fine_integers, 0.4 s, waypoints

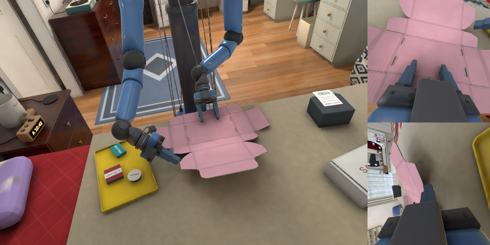R 680 -159 57, 38 76 -53, 14 -62 -78, 0. L 462 13 36, 84 1 -54, 2 -100 0, 60. Base. Camera 1227 -103 716, -75 0 -66, 12 98 -14
68047,-15942,5700,-21755,497,-5078,0,46215,1258,3572,-27536,-304,-15004,6040,0,0,0

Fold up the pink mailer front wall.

70095,-16557,3537,-21218,2496,-5039,40,46111,1743,1404,-28048,-542,-14136,6041,-57,26,-2
